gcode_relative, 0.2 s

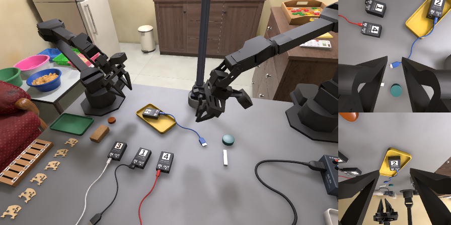R 108 -294 117, 9 57 -82, -99 12 -2, 55. L 235 19 133, 10 -39 -92, -99 -12 -6, 26. Camera 673 42 563, -71 -20 -68, -21 97 -7

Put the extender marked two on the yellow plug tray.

M2
